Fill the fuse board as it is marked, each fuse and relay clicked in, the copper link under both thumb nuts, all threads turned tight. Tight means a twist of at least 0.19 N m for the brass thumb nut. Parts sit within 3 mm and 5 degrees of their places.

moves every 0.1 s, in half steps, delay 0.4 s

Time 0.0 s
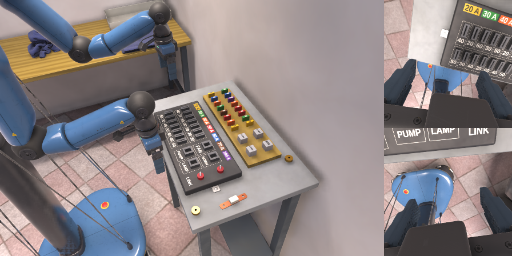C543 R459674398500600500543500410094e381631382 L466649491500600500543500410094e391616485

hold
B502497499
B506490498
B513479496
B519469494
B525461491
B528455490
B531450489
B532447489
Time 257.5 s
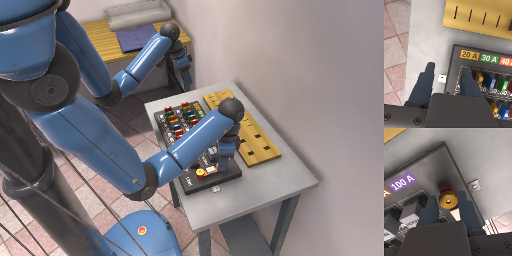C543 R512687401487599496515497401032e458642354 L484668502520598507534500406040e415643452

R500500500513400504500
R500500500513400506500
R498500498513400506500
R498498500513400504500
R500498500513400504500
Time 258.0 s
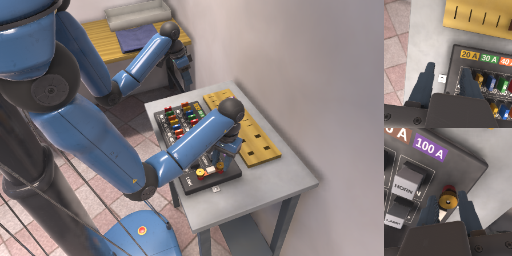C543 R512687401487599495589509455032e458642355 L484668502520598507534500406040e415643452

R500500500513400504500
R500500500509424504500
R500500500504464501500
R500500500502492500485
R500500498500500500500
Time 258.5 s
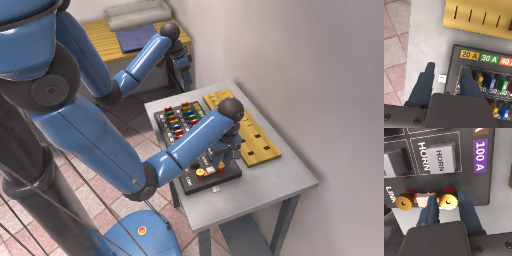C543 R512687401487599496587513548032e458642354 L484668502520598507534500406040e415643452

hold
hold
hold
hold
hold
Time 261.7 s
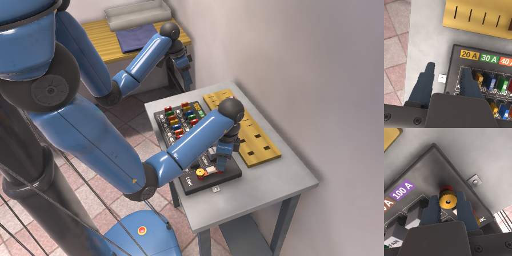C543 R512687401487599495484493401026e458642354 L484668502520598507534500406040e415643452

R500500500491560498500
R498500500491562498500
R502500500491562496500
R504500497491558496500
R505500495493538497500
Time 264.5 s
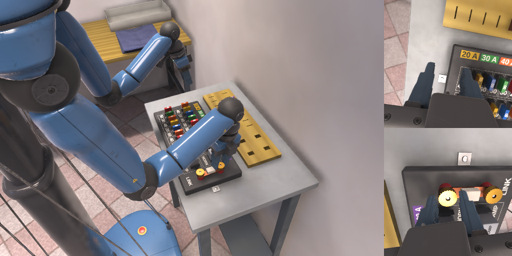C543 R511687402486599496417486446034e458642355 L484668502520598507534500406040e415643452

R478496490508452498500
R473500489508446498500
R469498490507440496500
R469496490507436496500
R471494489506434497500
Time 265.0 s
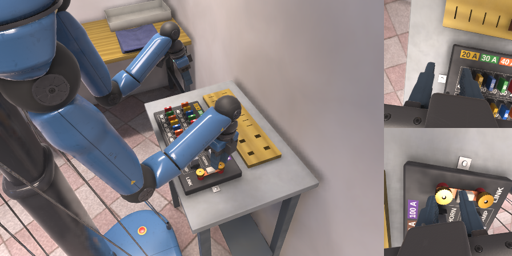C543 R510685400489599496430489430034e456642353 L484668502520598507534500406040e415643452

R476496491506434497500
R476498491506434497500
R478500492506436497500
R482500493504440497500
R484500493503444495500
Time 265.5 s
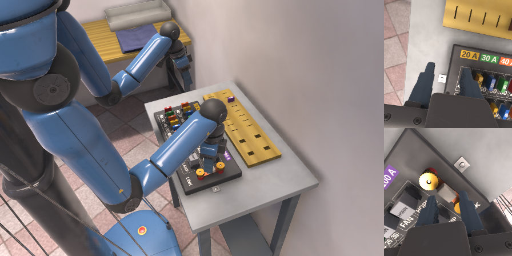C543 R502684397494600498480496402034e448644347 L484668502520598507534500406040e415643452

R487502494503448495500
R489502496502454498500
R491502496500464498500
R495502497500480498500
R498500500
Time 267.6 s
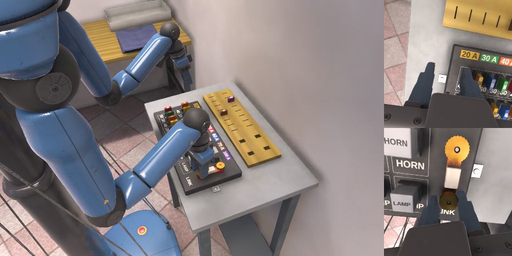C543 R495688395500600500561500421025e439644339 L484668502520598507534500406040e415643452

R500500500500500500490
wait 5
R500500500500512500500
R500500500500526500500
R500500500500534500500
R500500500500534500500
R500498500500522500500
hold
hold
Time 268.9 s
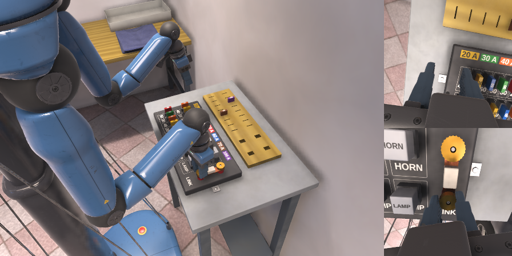C543 R495688395500600500555500416024e439644339 L484668502520598507534500406040e415643452

R500498500500518500500
R500498500500530500500
R500498500500534500500
R500500500500532500500
R500500500500522500500
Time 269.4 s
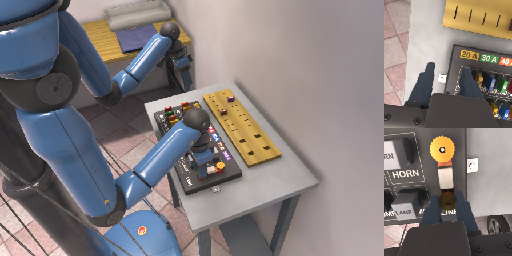C543 R495688395500600500543500410025e439644340 L484668502520598507534500406040e415643452

hold
hold
hold
hold
hold
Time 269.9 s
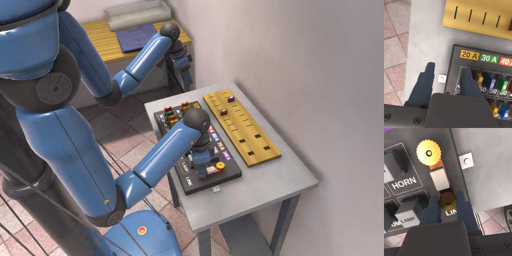C543 R495688395500600500521500402026e439644340 L484668502520598507534500406040e415643452

hold
hold
R498500500500502500510
R498500500500502500509
hold
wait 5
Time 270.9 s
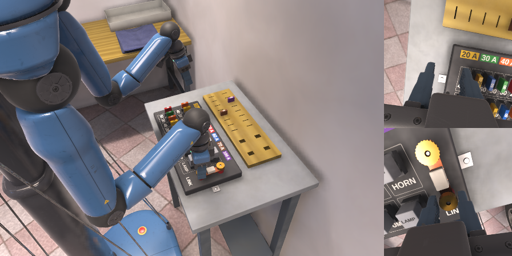C543 R495688395500600500520500402031e439644340 L484668502520598507534500406040e415643452

R505486495
R511470492502500498515
R529464480501500496500
R546466466501500494500
R561466455504500491500
R566466450504500489500
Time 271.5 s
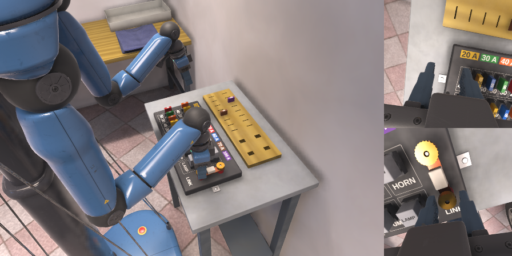C543 R496686394500600500519500402035e439644340 L484668502520598507534500406040e415643452

R570464450504500487500
R568466452504500487500
R561470455504500487500
R551474461504500489500
R543478469502500489500
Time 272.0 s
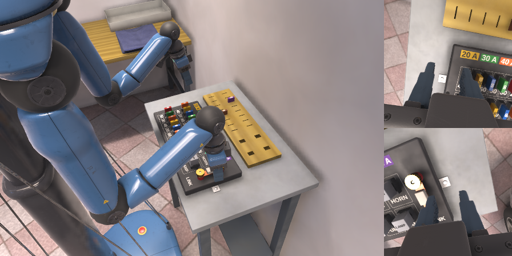C543 R510676383508600503519502402035e441644341 L484668502520598507534500406040e415643452

R534482477502500491500
R518490486501500494500
R505496495
hold
hold
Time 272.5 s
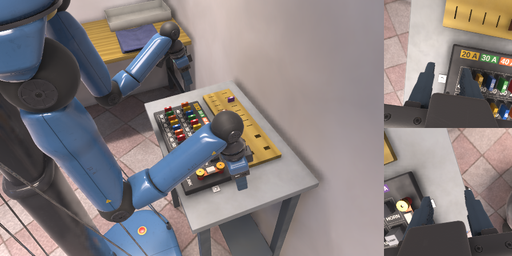C543 R524669373517598507520503402050e446644343 L484668502520598507534500406040e415643452

hold
hold
hold
hold
hold
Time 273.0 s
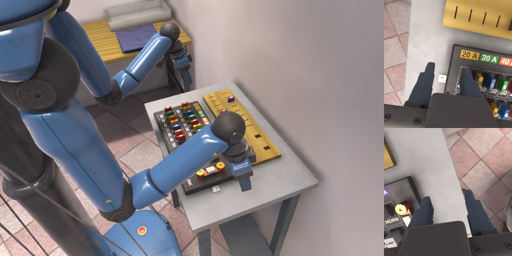C543 R526668371520598507520503402050e446644343 L484668502520598507534500406040e415643452

hold
hold
hold
hold
hold
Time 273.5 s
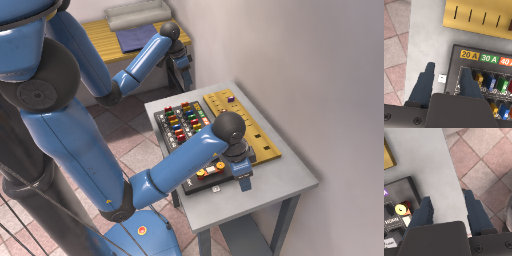C543 R526668371520598507520503402050e446644343 L484668502520598507534500406040e415643452

done
